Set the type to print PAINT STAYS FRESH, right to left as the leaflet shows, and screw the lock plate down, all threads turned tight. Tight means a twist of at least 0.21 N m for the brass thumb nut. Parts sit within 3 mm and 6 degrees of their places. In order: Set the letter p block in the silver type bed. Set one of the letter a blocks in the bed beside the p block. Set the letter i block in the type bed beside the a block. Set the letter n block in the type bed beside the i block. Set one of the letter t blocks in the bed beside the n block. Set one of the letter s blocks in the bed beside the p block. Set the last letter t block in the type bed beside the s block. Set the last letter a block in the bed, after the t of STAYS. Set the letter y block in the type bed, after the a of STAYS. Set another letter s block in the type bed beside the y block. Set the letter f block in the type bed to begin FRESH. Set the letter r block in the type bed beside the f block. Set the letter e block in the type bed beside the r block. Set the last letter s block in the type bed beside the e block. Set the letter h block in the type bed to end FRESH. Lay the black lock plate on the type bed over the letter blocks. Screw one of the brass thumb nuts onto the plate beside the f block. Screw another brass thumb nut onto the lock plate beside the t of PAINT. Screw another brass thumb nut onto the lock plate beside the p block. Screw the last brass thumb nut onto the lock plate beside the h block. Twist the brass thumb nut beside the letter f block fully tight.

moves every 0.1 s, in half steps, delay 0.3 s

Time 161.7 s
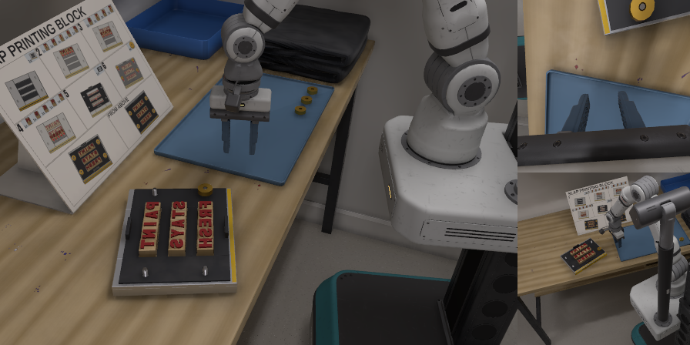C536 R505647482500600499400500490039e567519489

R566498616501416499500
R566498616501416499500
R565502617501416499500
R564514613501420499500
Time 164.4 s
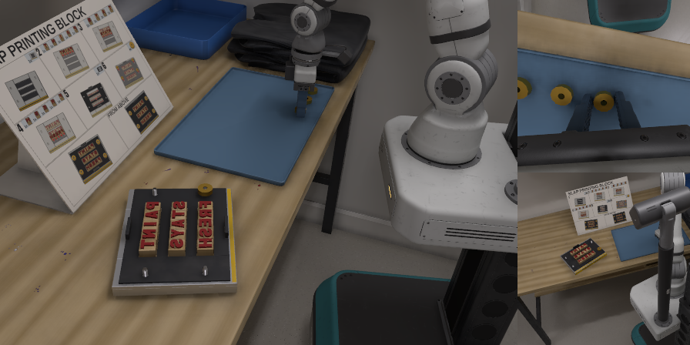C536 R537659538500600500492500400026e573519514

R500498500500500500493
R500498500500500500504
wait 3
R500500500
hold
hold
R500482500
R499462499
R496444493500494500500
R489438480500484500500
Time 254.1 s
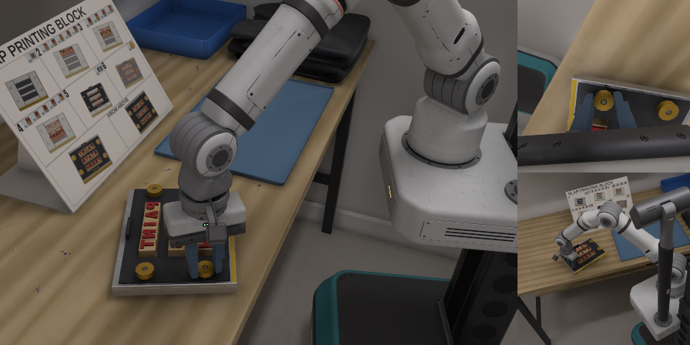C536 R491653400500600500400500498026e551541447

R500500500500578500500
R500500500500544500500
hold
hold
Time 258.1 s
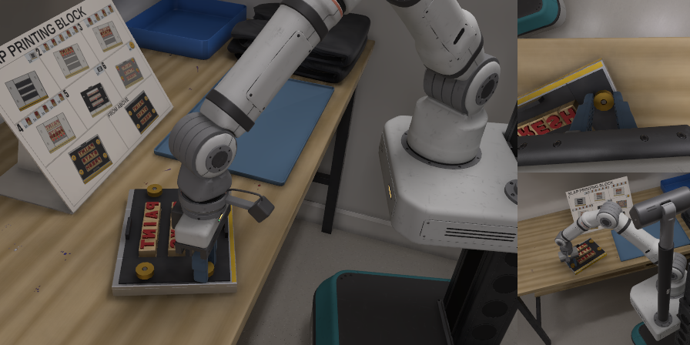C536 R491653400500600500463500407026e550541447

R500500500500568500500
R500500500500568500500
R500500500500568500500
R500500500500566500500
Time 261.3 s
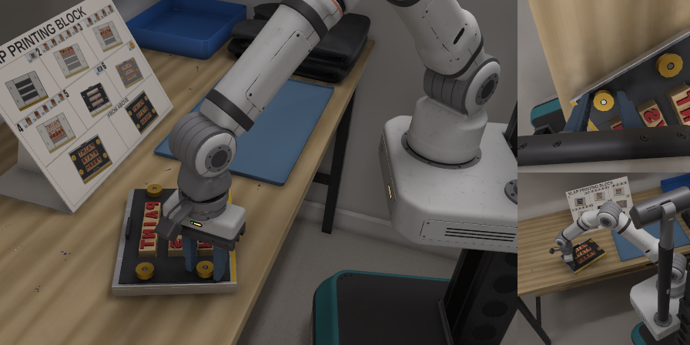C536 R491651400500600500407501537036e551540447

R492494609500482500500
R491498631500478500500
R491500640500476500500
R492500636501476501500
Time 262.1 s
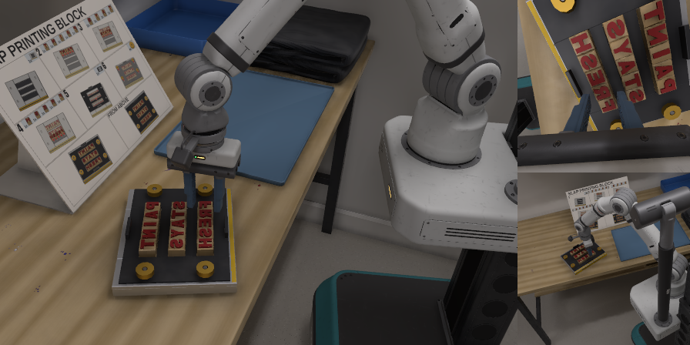C536 R488647442500600500401500514036e553529469

R500500508
hold
hold
R500512500
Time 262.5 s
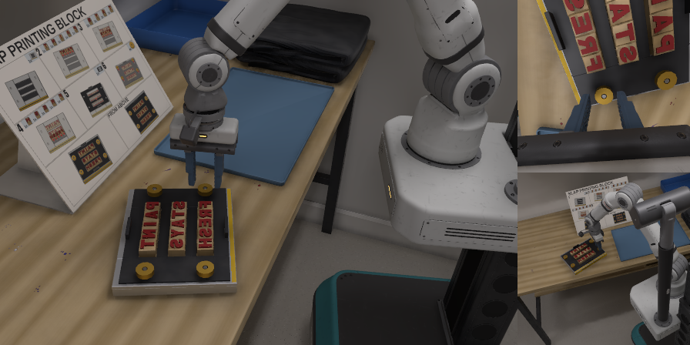C536 R487648450500600499400500509036e553529473

R500524500
R500526500
R501518499
R503510500
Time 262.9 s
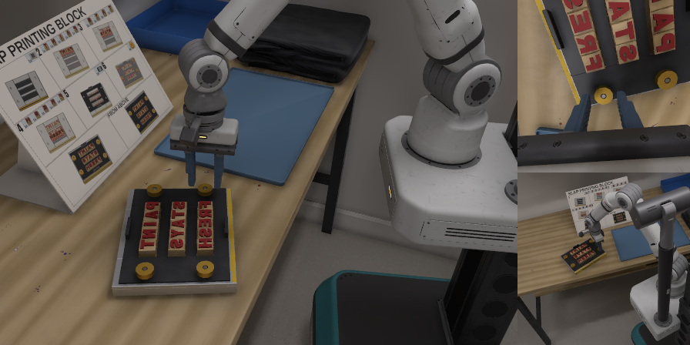C536 R487651450500600500400500510036e551530472

hold
hold
R500500500500500500483
hold
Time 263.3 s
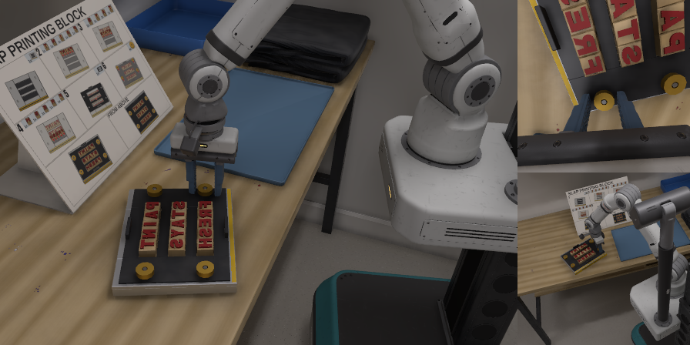C536 R487653450500600500400500510036e550531472

hold
R500498500
hold
hold
R500498500500500500492
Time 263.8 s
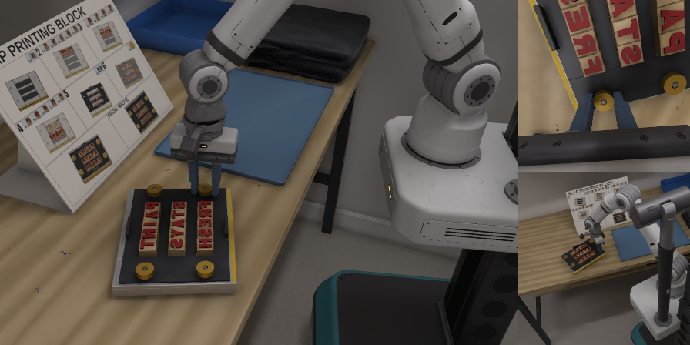C536 R487653450500600500400500510026e550531472

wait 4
R500496500
hold
hold
R500496500500508500490
R500496500500516500500
R500496500500520500500
R500496500500516500500
R500496500500512500500
hold
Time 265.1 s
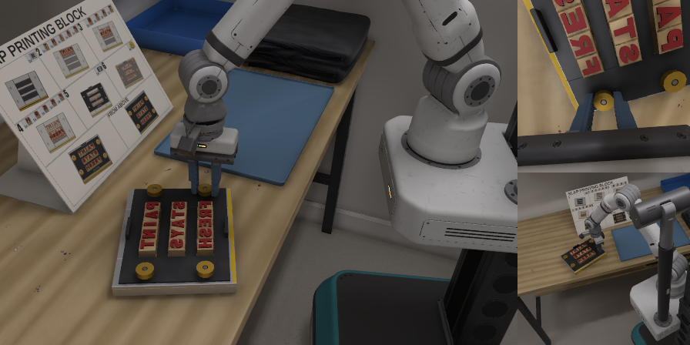C536 R487653450500600500401500517026e550531472

R500496500500506500500
R500496500500506500500
hold
R500496500500506500500
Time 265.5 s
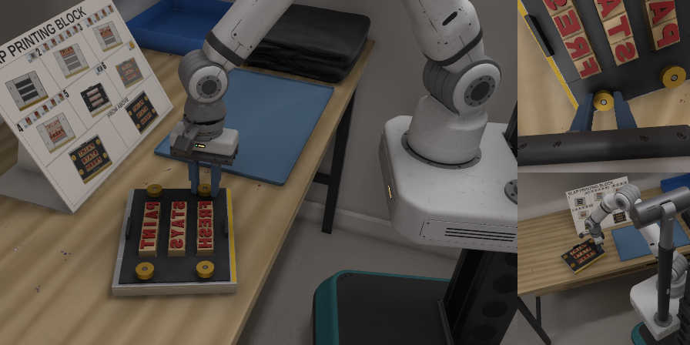C536 R487653450500600500402500521026e550531472

hold
hold
hold
hold
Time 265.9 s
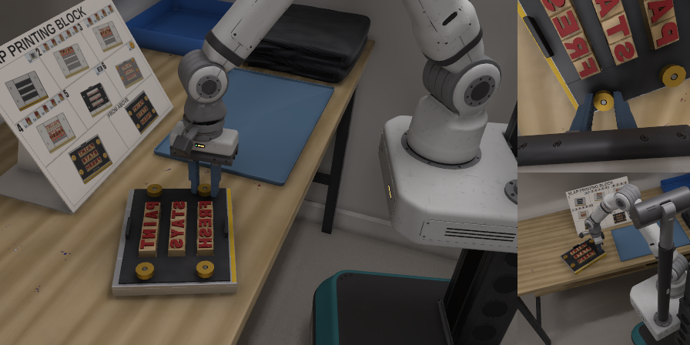C536 R487653450501600500403501523026e550531472

hold
hold
hold
R500494500500502500510
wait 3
R501502501
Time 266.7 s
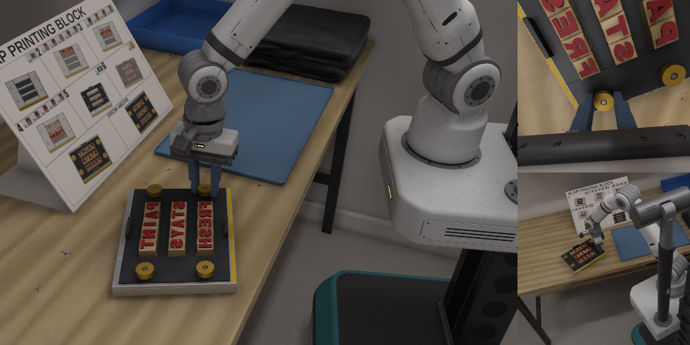C536 R487653450500600500403500523034e550531472

hold
hold
hold
hold
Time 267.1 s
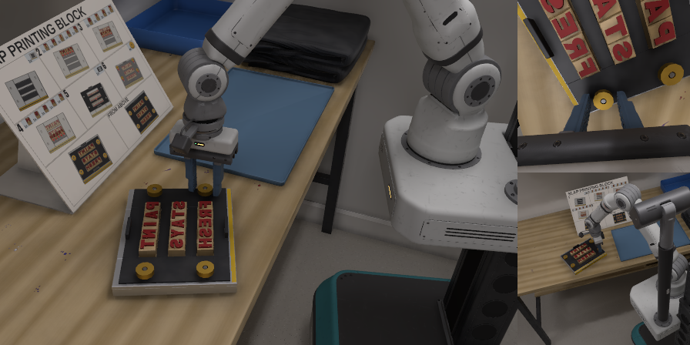C536 R487653450501600500403501524036e550531472

hold
R501502499
hold
R500502500
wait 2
R500480500
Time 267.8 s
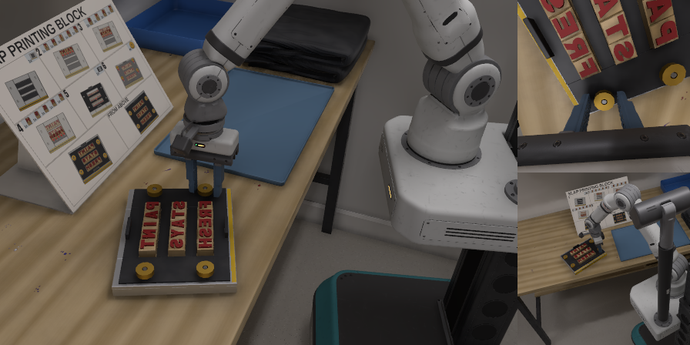C536 R487653450501600500403501524036e550531472

R500456500
R504424502
R514400503500500500540
R543384514500500500540
R575382525500500500540
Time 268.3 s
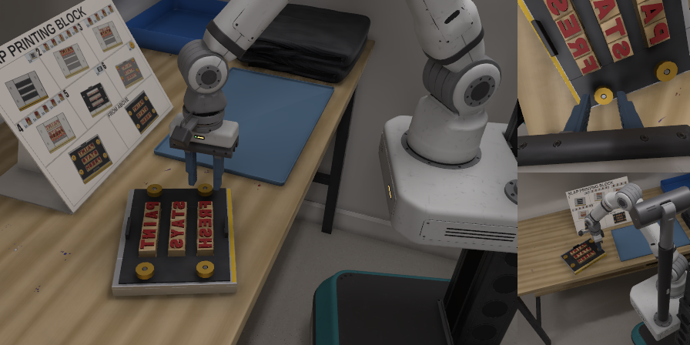C536 R487645450500600500403501524036e554527473

R608396537500500500540
R629418544500500500540
R636452546501500499540
R627478543501500499540
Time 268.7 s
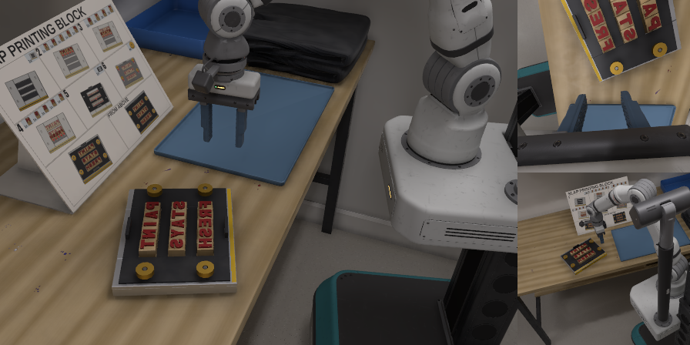C536 R501622455500600499403500524055e576516481

R595496532500500497536
R561500522
R529502511
hold
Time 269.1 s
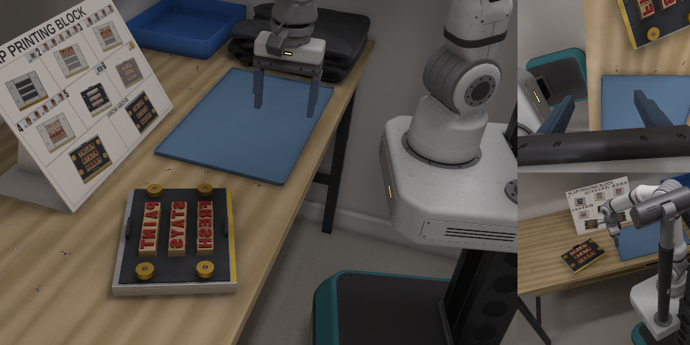C536 R527615464500600499403500524096e601510490

hold
hold
hold
hold
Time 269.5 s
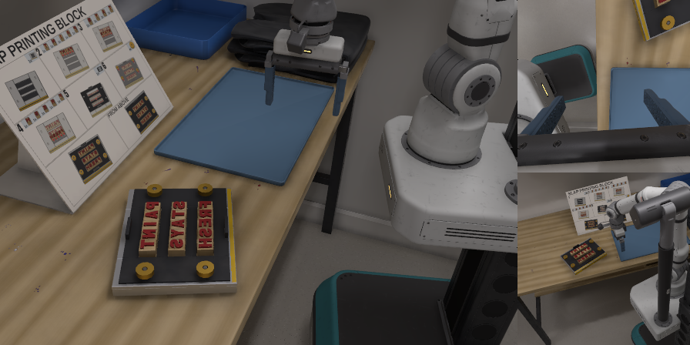C536 R530616465500600500403500524109e605510491

hold
hold
hold
hold
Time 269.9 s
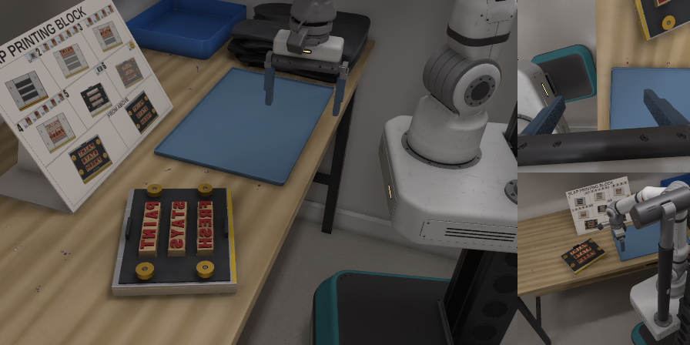C536 R530616465500600500403501524109e605510491

hold
hold
hold
hold
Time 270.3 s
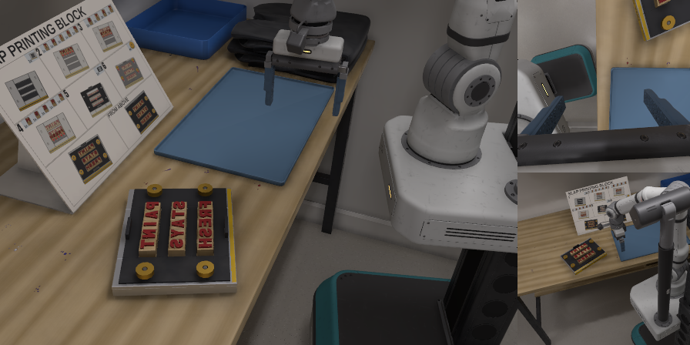C536 R530616465501600500403501524109e605510491

done
